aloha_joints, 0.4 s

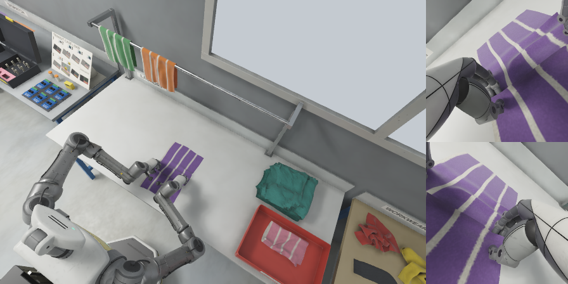R joints 37 30 -57 107 12 -83 69, 628 -85 15, 2 0 -100, 100 0 2, 24, tips 17 37 131, 24 75 134, 6 80 134, -12 81 131. L joints 68 45 -100 111 23 -66 106, 626 104 13, 1 0 -100, -100 -1 -1, 11, tips 18 -44 129, 24 -69 133, 7 -75 133, -12 -79 131. Torso joints 731. Base. Camera 174 -432 1461, 50 19 -84, 50 -86 11
[1.188, 0.786, -1.739, 1.931, 0.406, -1.157, 1.851, 0.11, 0.018, -0.044, 0.129, 0.024, -0.069, 0.133, 0.007, -0.075, 0.133, -0.012, -0.079, 0.131, 0.647, 0.521, -1.002, 1.860, 0.207, -1.446, 1.210, 0.24, 0.017, 0.037, 0.131, 0.024, 0.075, 0.134, 0.006, 0.080, 0.134, -0.012, 0.081, 0.131, 0.731, 0.000, 0.000, 0.000]

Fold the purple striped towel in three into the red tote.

[1.189, 0.786, -1.739, 1.928, 0.413, -1.155, 1.847, 0.63, 0.012, -0.013, 0.134, 0.026, -0.096, 0.135, 0.007, -0.091, 0.136, -0.012, -0.087, 0.131, 0.649, 0.520, -1.000, 1.857, 0.213, -1.449, 1.208, 0.56, 0.012, 0.014, 0.134, 0.025, 0.090, 0.135, 0.007, 0.088, 0.136, -0.012, 0.087, 0.131, 0.731, 0.000, 0.000, 0.000]
